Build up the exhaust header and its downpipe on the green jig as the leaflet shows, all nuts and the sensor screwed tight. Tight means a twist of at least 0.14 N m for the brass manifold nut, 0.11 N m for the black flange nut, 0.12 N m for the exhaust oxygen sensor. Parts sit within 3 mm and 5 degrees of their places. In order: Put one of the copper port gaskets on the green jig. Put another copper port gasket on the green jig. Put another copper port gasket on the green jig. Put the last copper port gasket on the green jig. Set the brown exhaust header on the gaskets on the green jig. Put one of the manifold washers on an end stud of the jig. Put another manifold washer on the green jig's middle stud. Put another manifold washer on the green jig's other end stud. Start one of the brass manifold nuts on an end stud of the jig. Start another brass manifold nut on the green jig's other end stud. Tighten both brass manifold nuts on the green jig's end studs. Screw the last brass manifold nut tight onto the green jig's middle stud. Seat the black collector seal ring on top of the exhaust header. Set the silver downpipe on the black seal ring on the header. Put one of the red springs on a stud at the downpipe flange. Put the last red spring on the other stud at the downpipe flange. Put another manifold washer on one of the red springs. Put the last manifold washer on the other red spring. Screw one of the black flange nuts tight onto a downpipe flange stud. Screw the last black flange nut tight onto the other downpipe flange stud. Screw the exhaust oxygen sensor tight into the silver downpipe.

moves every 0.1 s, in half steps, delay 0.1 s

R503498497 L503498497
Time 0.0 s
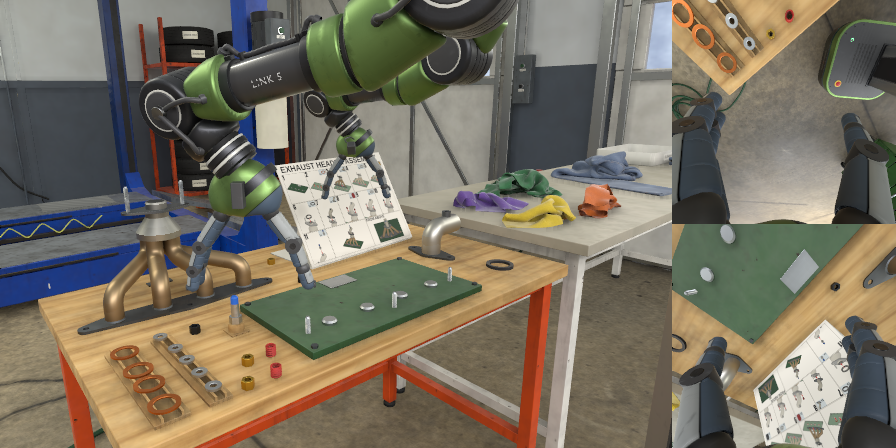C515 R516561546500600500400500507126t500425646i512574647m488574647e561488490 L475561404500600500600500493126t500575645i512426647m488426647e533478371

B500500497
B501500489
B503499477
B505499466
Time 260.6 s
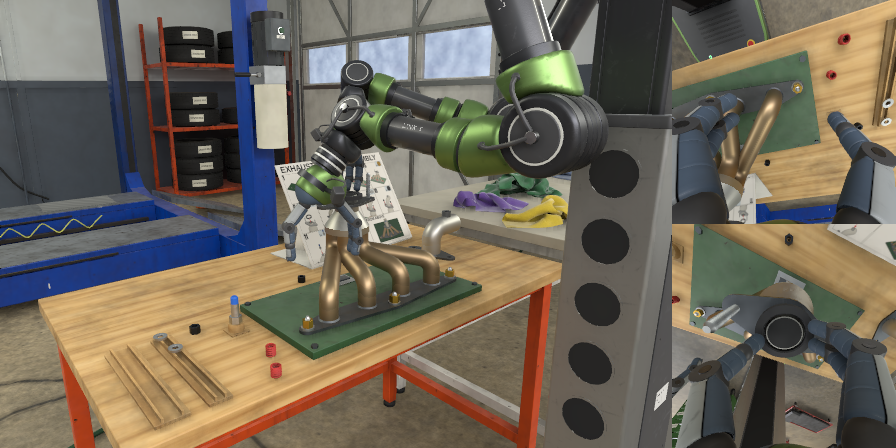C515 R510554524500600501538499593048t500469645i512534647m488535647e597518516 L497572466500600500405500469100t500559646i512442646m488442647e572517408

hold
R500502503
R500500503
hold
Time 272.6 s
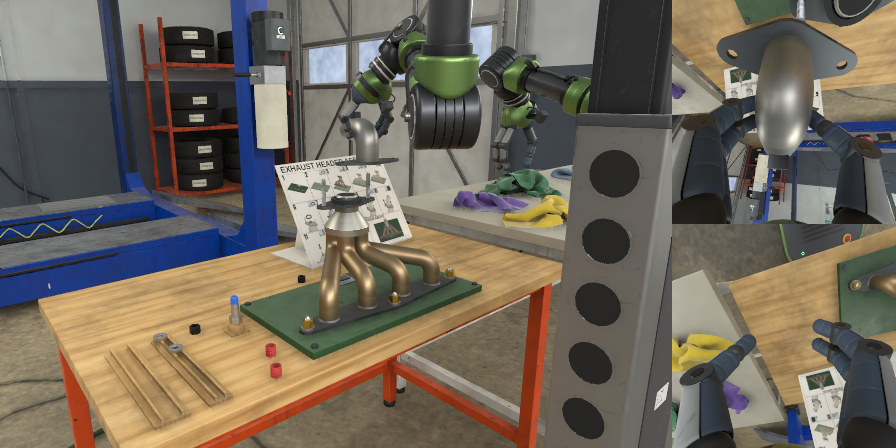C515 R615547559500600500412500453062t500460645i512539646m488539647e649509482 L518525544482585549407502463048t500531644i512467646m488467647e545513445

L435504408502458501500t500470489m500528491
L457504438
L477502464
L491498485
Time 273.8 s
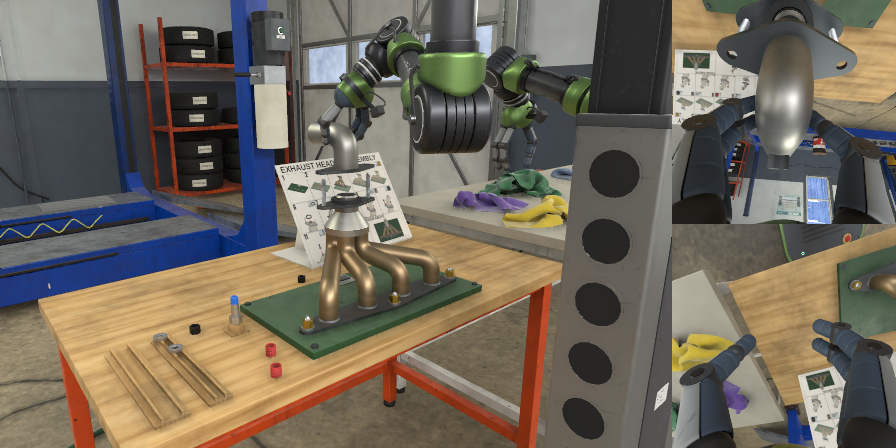C515 R615547559500600500412500453062t500460645i512539646m488539647e649509482 L506527528469585543420502439048t500531644i512467646m488467646e545513436

L504510498499500502500
L502510497
L502508497
L502508497
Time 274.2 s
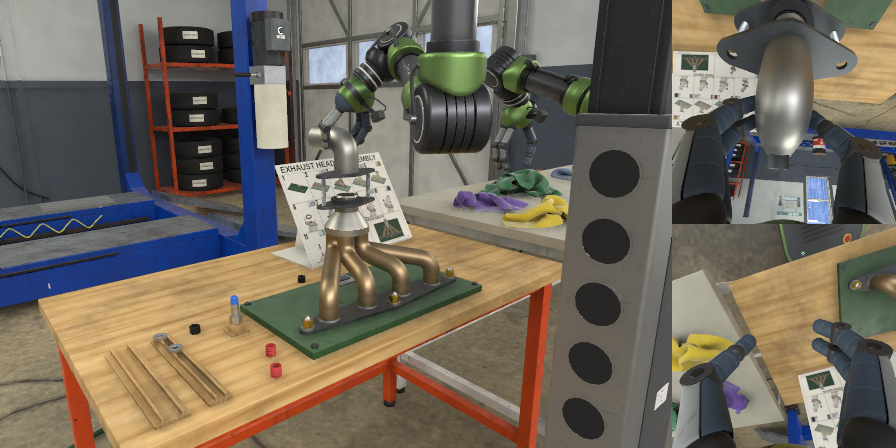C515 R615547559500600500412500453062t500460645i512539646m488539647e649509482 L506530528469585543420501439048t500531644i512467646m488467646e546513435

L502510497
L502518497
L501528496
L501536496
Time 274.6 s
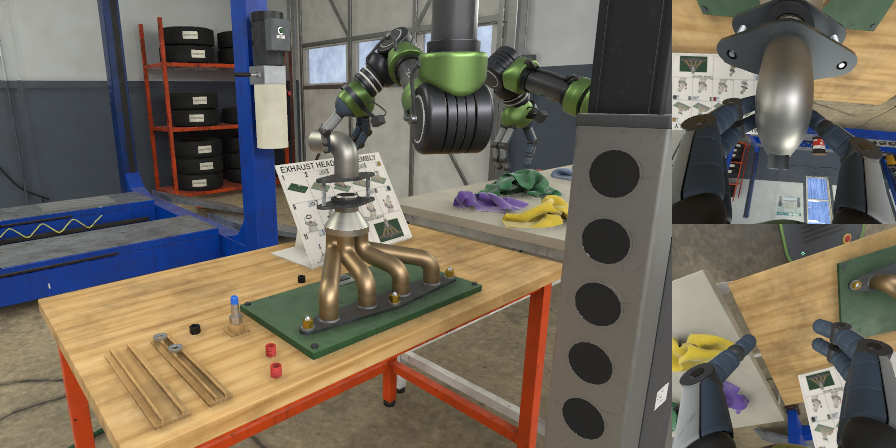C515 R615547559500600500412500453062t500460645i512539646m488539647e649509482 L506532528469585543420501439048t500531644i512467646m488467646e546513434

L501540496
L502540497
L502538497
L504532495
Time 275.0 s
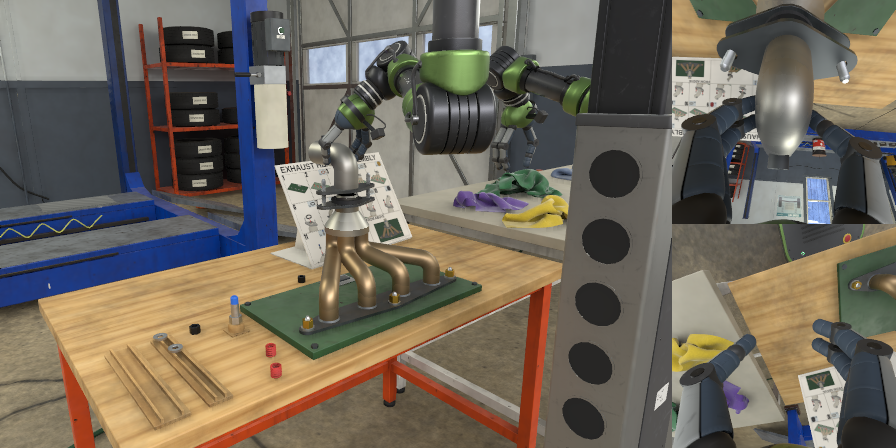C515 R615547559500600500412500453062t500460645i512539646m488539647e649509482 L506539528469585543421501439048t500531644i512467646m488467646e546513432

L504522495
hold
hold
hold
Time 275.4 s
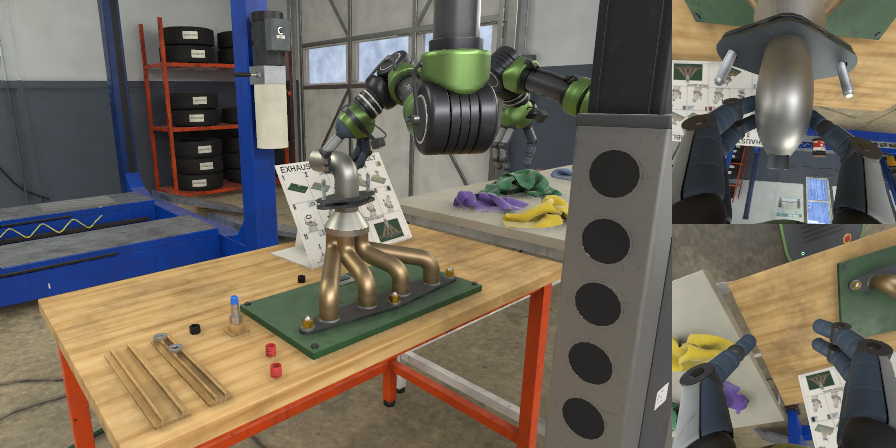C515 R615547559500600500412500453062t500460645i512539646m488539647e649509482 L506543528469585543420501439048t500531644i512467646m488467646e546513431

L502502497t500477493i500520495m500521494
Lt500492499i500507499m500507499
L501500498t500501500i500499500m500499500
Lt500502500i500498500m500498500
Lt500503500i500497500m500497500
L501496496t500503500i500496500m500496500
L507476488t500509500i500493500m500493500
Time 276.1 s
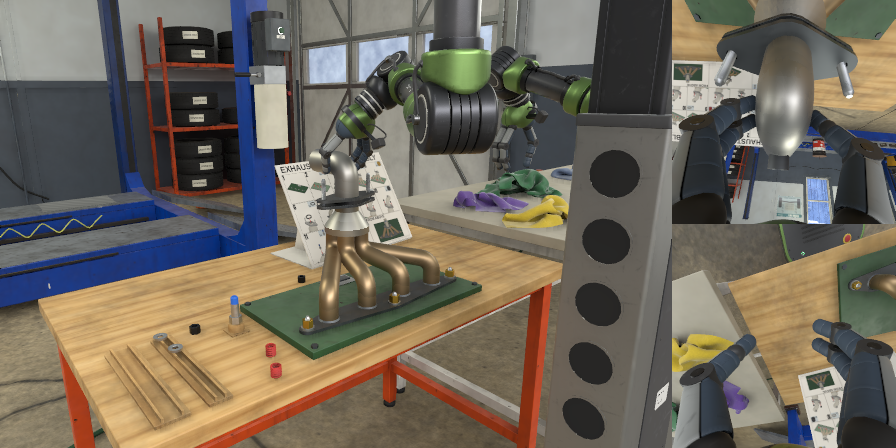C515 R615547559500600500412500453062t500460645i512539646m488539647e649509482 L506543528469585543420501439053t500535645i512464646m488464647e546513431

L513454477t500508500i500495500m500495500
L512438459498498499500t500505501
L504436440
L480462408492492497500
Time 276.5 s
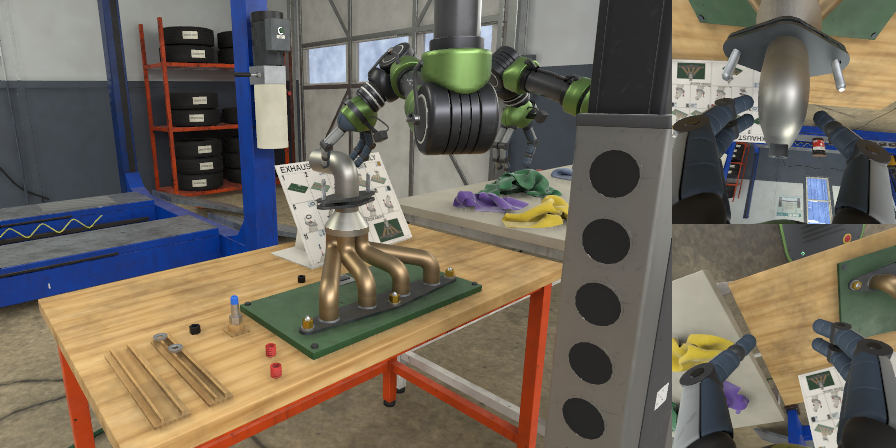C515 R615547559500600500412500453062t500460645i512539646m488539647e649509482 L507538526469585543420501439067t500542645i512459646m488459647e546513429

L457496383489488494500
L440534366483480492500
L431562362480474490500
L427582366476466486500
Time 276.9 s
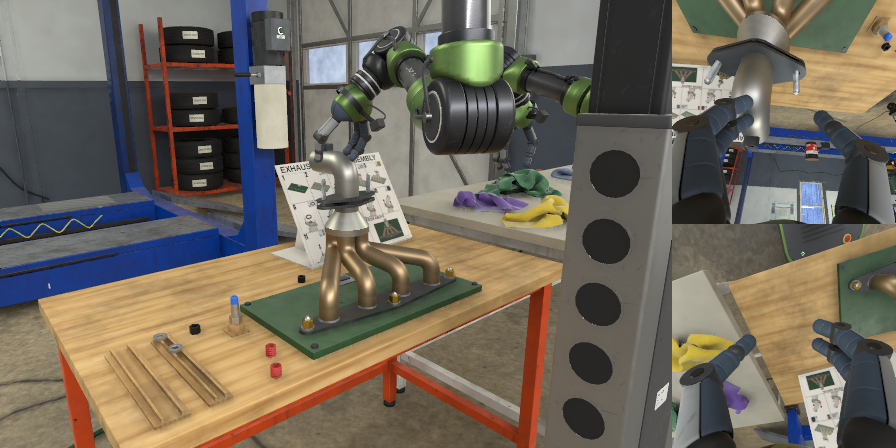C515 R615547559500600500412500453062t500460645i512539646m488539647e649509482 L504534513469587539423501436067t500543646i512459646m488458647e549511420

L428594372474460482500t500501500
L430604379472456478500
L433612381474454475500
L437618382475454473500
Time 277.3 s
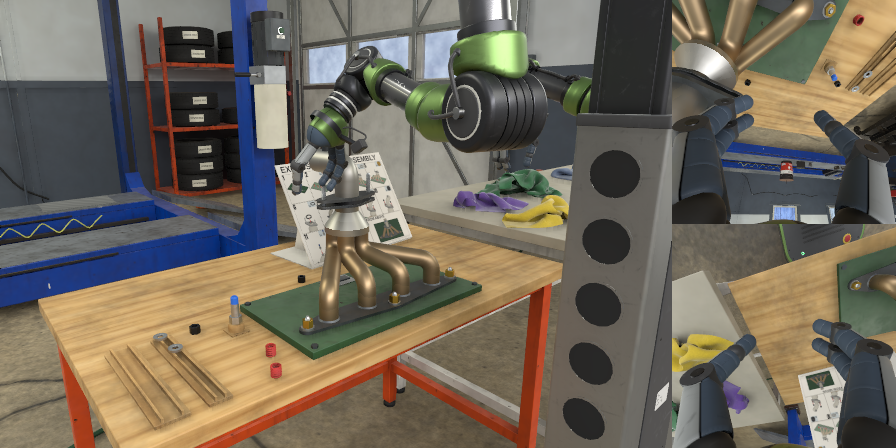C515 R615546558500600500412500453062t500460645i512539646m488539647e649509482 L491548490472594520437498422067t500543646i512459646m488458647e556510416

L444622380479456471500
L453624379484462472500
L460626377490470474500
L469628374496478476500
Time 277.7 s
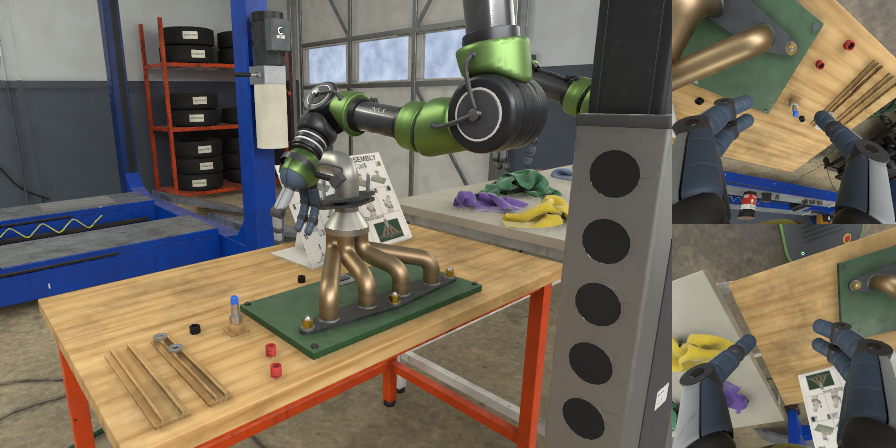C515 R615547559500600500412500453062t500460645i512539646m488539647e649509482 L483565474483598505454496411068t500543646i512459646m488458647e559511423

L476628372502484478500
L483626372506492482500
L489620375508498486500
L495606389509504489500
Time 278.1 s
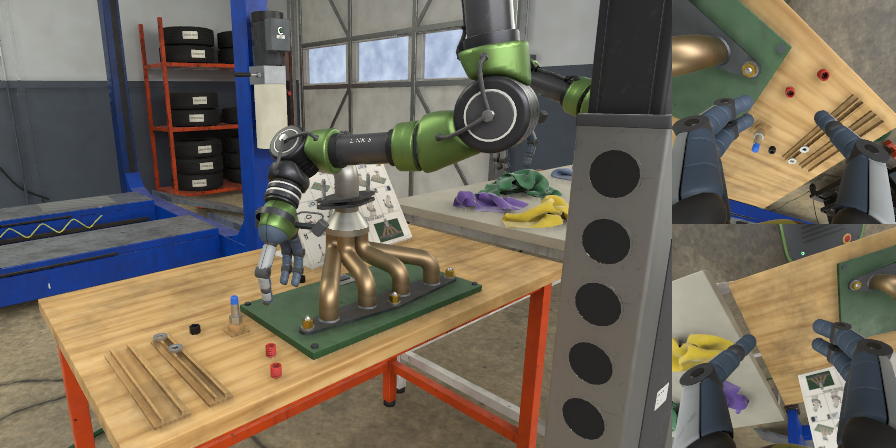C515 R615546559500600500412500453062t500460645i512539646m488539647e649509482 L478587452497600502465501406068t500543646i512459646m488458647e561511429

L499584410508506493500
L500554442
hold
L500510487
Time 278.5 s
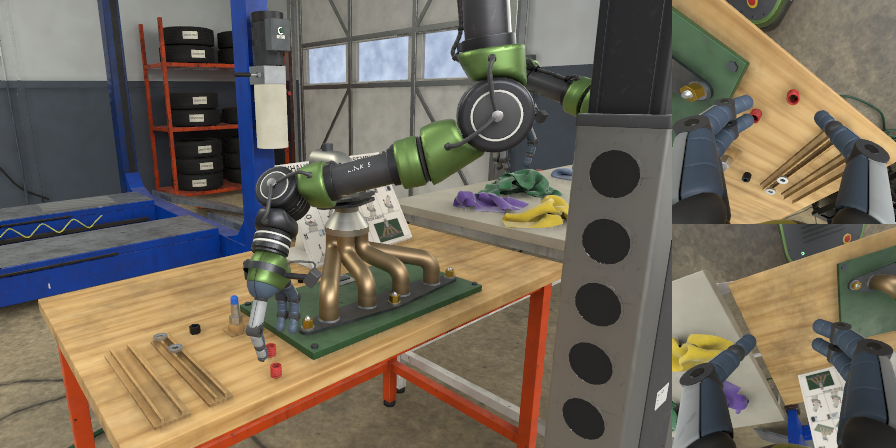C515 R615546559500600500412500453062t500460645i512539646m488539647e649509482 L478601437503600508464508407068t500543646i512459646m488458647e561512434

hold
hold
hold
L501510498t500496500i500504500m500504500
L500520497501500498500t500495500i500505500m500505500
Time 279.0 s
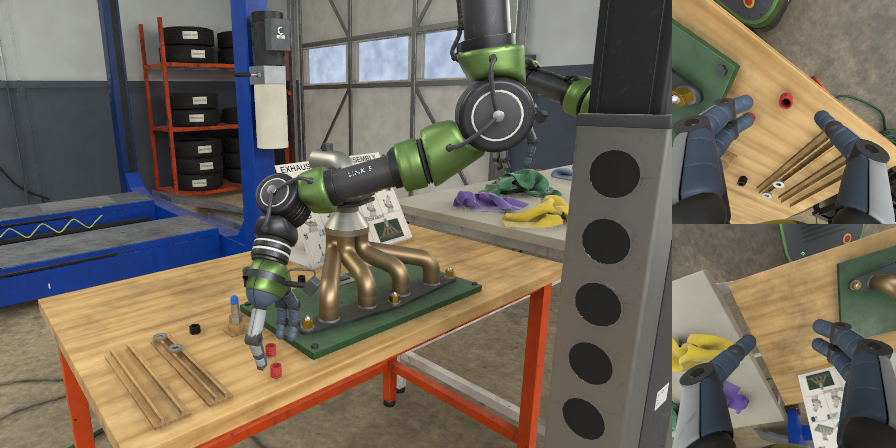C515 R615547559500600500412500453062t500460645i512539646m488539647e649509482 L478603435502600507463508407068t500543646i512459646m488458647e561512434

L500526497i500505500m500505500
L498528496t500495500i500505500m500505500
L500526497t500495500i500505500m500505500
L501526496502500501500t500495500i500505500m500505500
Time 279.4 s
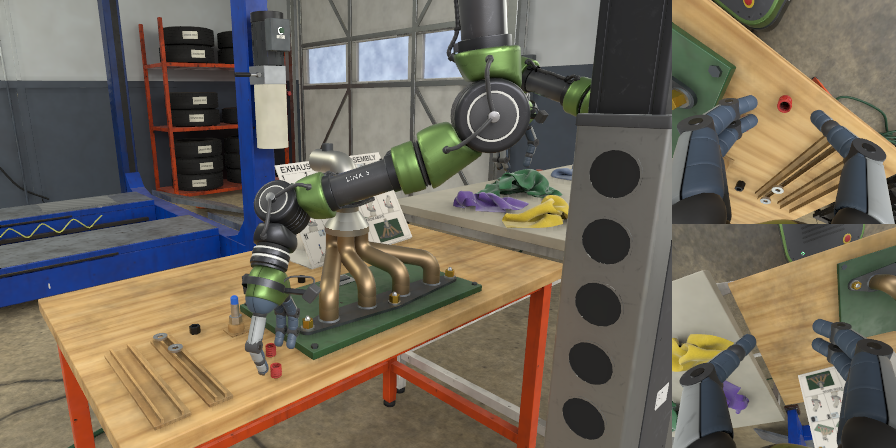C515 R615546559500600500412500453062t500460645i512539646m488539647e649509482 L477606435503600508463508407058t500538646i512464646m488463647e559512435

L501524498t500495500i500505500m500505500
L501520498t500495500i500505500m500505500
L501518498t500495500i500505500m500505500
L501514498t500494500i500505500m500505500
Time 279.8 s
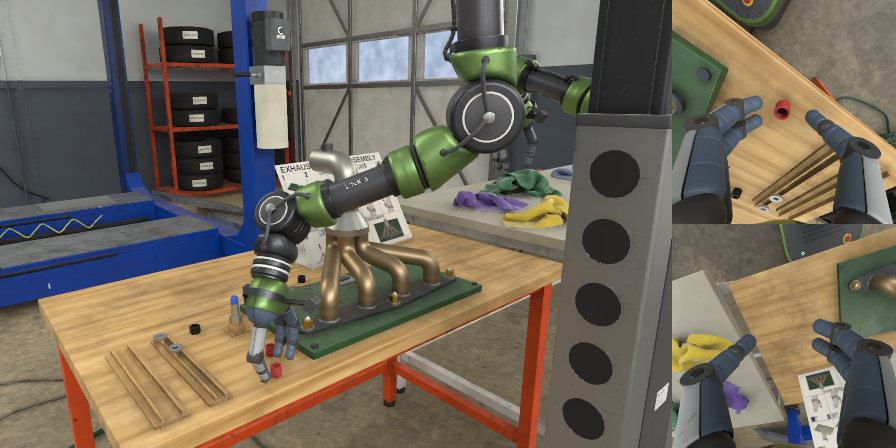C515 R615546559500600500412500453062t500460645i512539646m488539647e649509482 L477610435503600508463509407047t500533646i512469647m488468647e558512435

L501510498t500494500i500505500m500505500
L500508500t500494500i500505500m500505500
Lt500494500i500505500m500505500
L500502500t500494500i500505500m500505500
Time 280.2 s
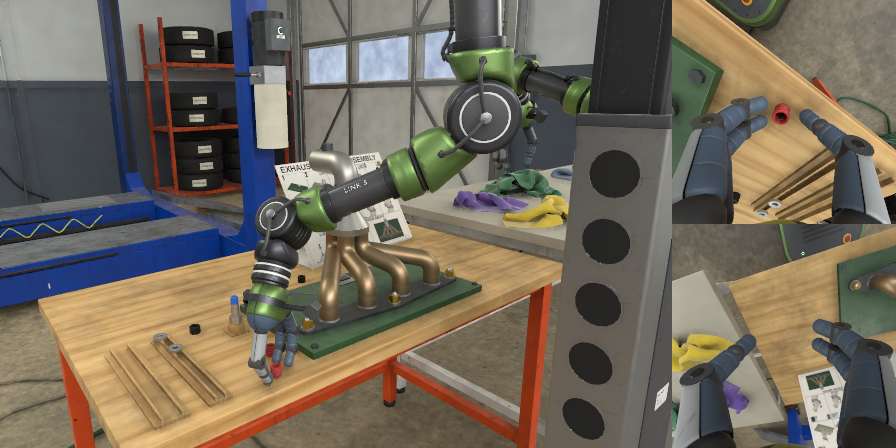C515 R615546559500600500412500453062t500460645i512539646m488539647e649509482 L477612435503600508463509407033t500525646i512475646m488475647e557512435

Lt500494500i500505500m500505500
Lt500494500i500505500m500505500
Lt500494500i500505500m500505500
Lt500494500i500505500m500505500
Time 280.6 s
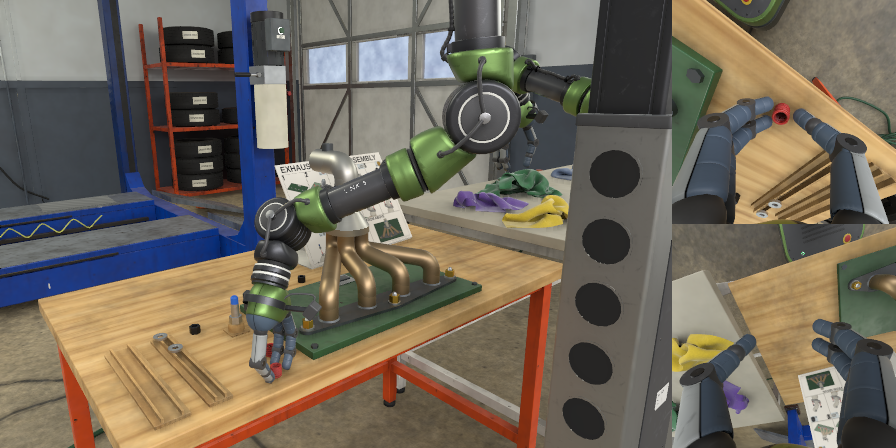C515 R615546559500600500412500453062t500460645i512539646m488539647e649509482 L477612435503600508463509407022t500519646i512480647m488480647e556512435

Lt500494500i500505500m500505500
Lt500494500i500505500m500505500
Lt500498500i500501500m500501500
Lt500496498i500503499m500503499
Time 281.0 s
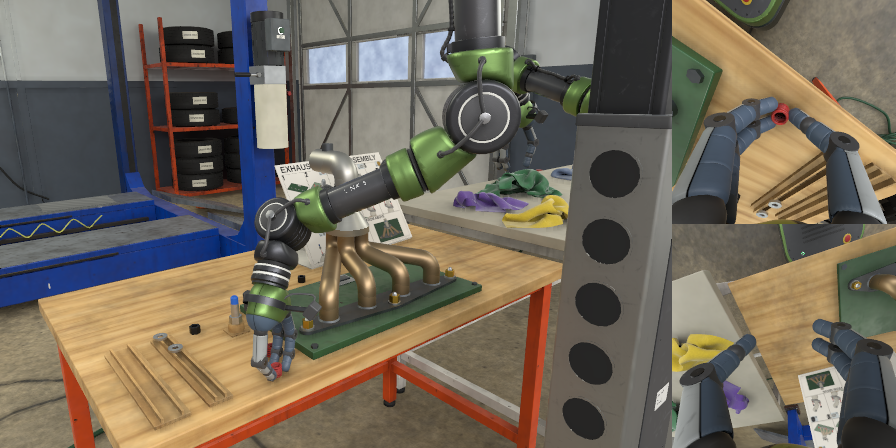C515 R615546559500600500412500453062t500460645i512539646m488539647e649509482 L477612435503600508463509407011t500513646i512485647m488485647e556512435

Lt500494497i500505498m500504498
L501498498
L501490498t500493497i500506498m500506498
L501478498
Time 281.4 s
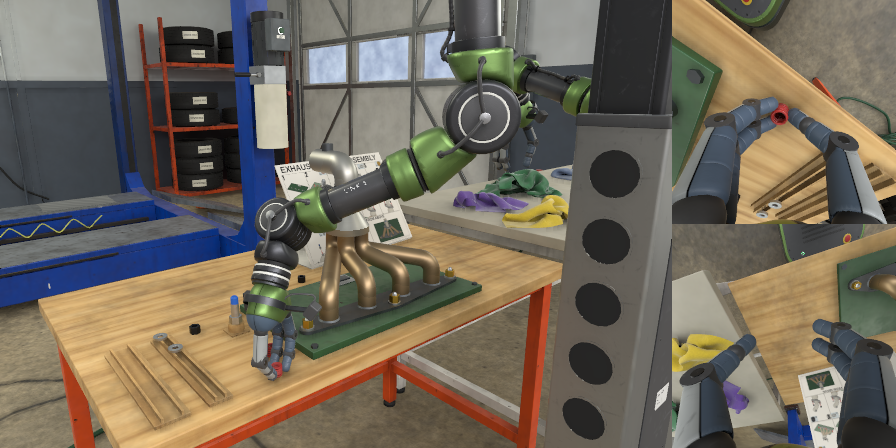C515 R615547559500600500412500453062t500460645i512539646m488539647e649509482 L477612435503600508463509407009t500512646i512485647m488486647e556512435

L500466500
L500460500
L500466500
hold
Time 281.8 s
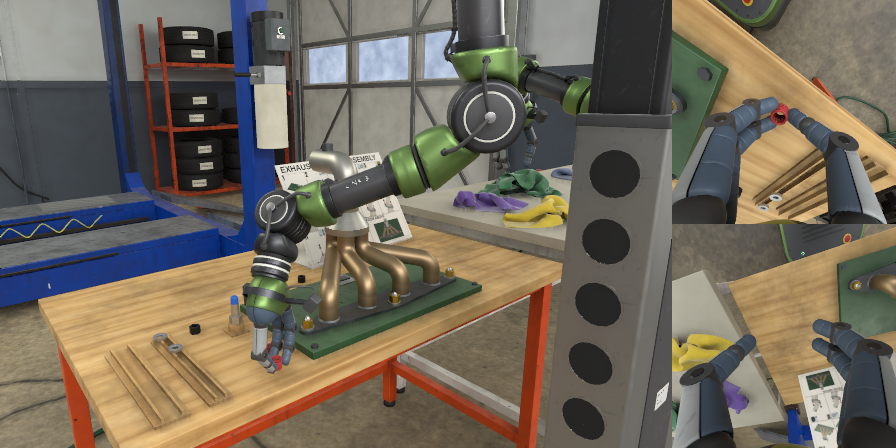C515 R615546559500600500412500453062t500460645i512539646m488539647e649509482 L477608434503600508463509407009t500511645i512485647m488486647e558512435

hold
hold
hold
L504484518500508497500
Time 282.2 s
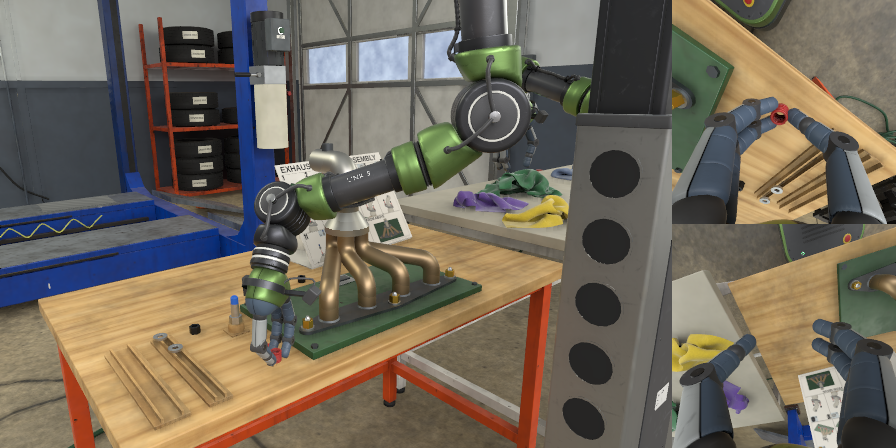C515 R615546559500600500412500453062t500460645i512539646m488539647e649509482 L477606435503600508463509407009t500511645i512485647m488486647e559512435

L509466540498516493500
L519442576495530491500
L527426605493544489500
L538412626493556489500
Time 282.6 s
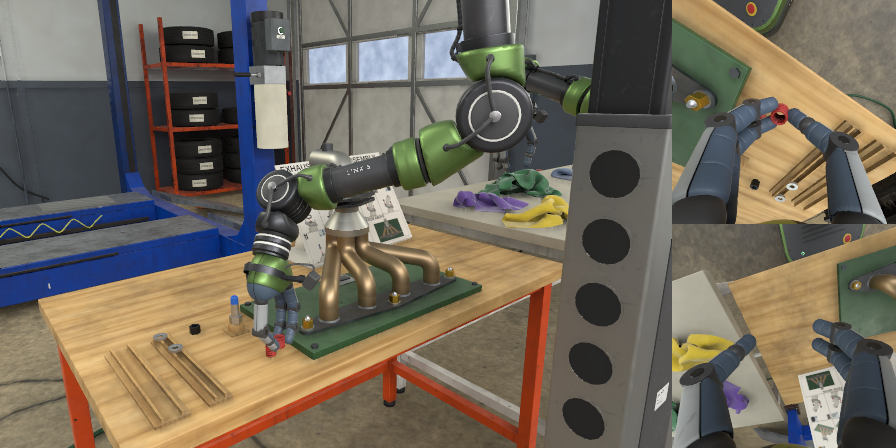C515 R615546559500600500412500453062t500460645i512539646m488539647e649509482 L478602439506600507458509410009t500511645i512485647m488486647e560512434

L546404635493564489500
L553398636493570489500
L556392633495576491500
L561386627496578492500
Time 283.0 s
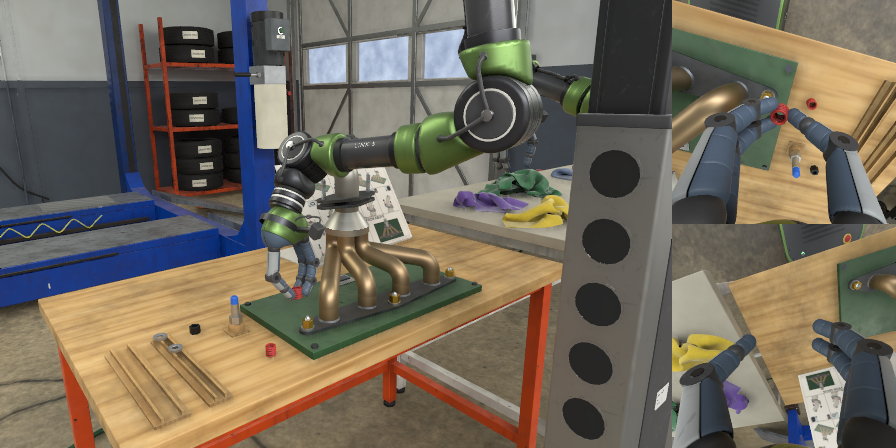C515 R615547559500600500412500453062t500460645i512539646m488539647e649509482 L486586462512599498429507430009t500511645i512485647m488486647e561511427

L565382622497582495500
L568380617498582496500
L571378614500584497500
L572378612501586498500
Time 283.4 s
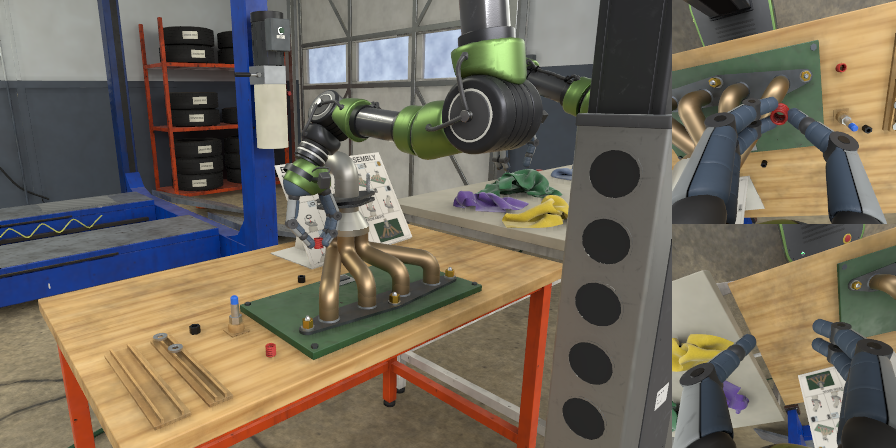C515 R615547559500600500412500453062t500460645i512539646m488539647e649509482 L495568480512599490406508466009t500511645i512485647m488486647e557511423

L572380612504588498500
L574382614504588498500
L571386617505590497500
L572394622508590496500t500495498i500507497
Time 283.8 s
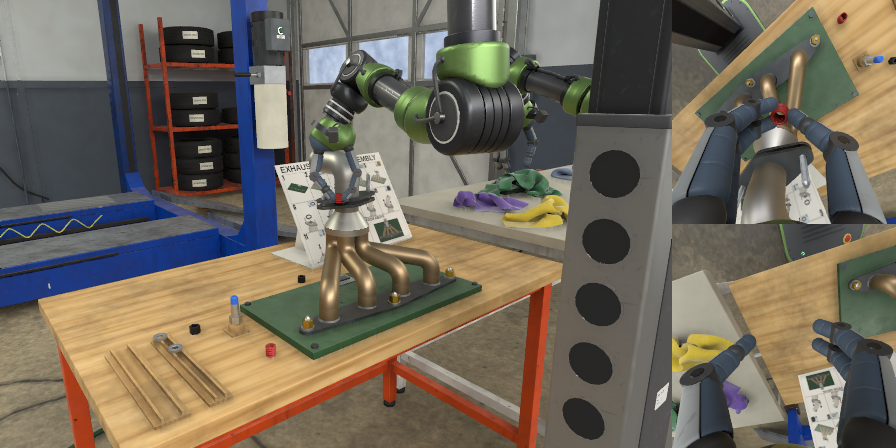C515 R615547559500600500412500453062t500460645i512539646m488539647e649509482 L506550498506599487401508512009t500511645i512485647m488486647e551512424

L568406630509590495500
L567424639511588493500
L558442643512584491500
L547466631511572489500
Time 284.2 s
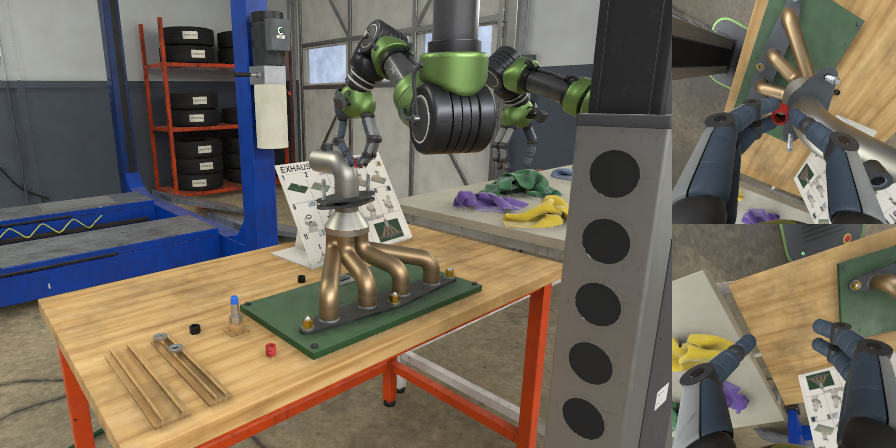C515 R615547559500600500412500453062t500460645i512539646m488539647e649509482 L516536518503599488418509556009t500512646i512486646m488486647e546513435

L533484610510554490500
L519496573508534493500
hold
hold
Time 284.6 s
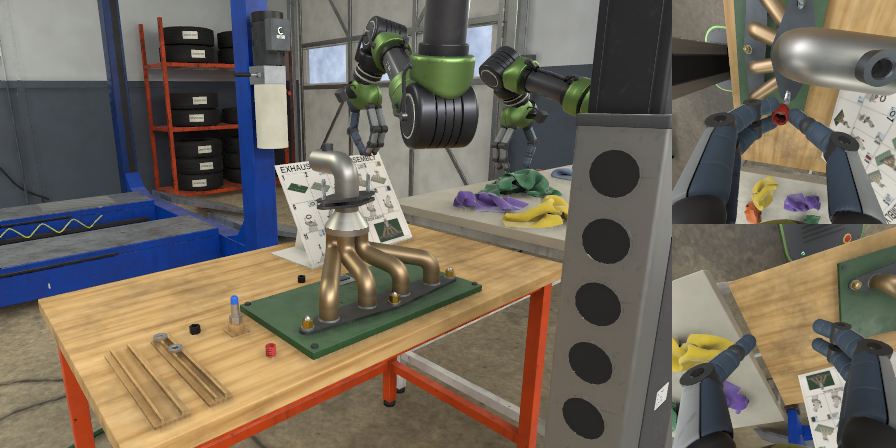C515 R615547559500600500412500453062t500460645i512539646m488539647e649509482 L521533534504600491437509577009t500512646i512486646m488486647e544512447

hold
hold
L501500498501500498500
hold
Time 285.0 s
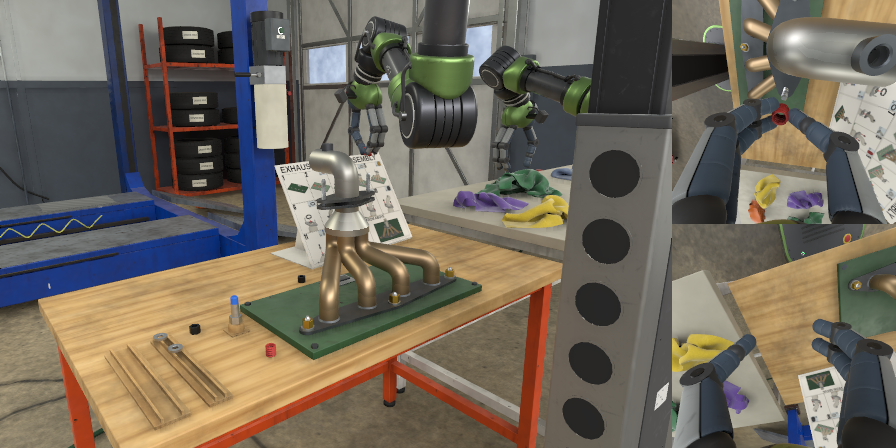C515 R615547559500600500412500453062t500460645i512539646m488539647e649509482 L522533535504600492439509578009t500512646i512486646m488486647e543512448

hold
L500512497
L500526497502500501500
L501536496
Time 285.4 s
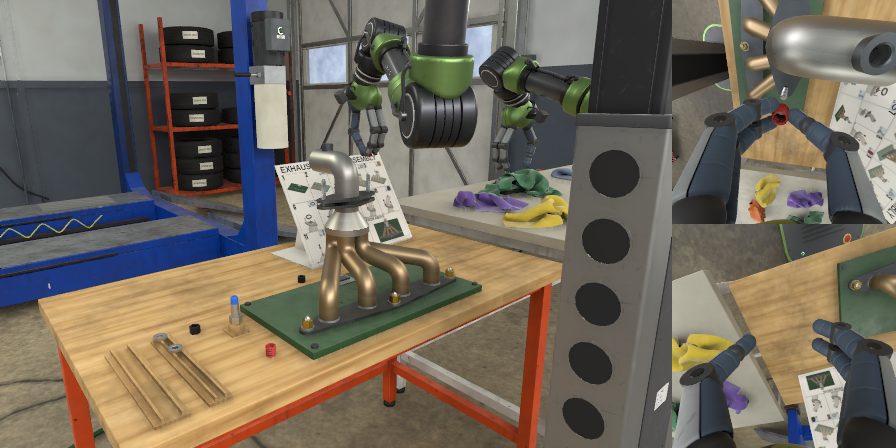C515 R615547559500600500412500453062t500460645i512539646m488539647e649509482 L522534535505600492439509579009t500512646i512486646m488486647e543512448

L501538496
L502536494502500501500
L502532497
L502526497
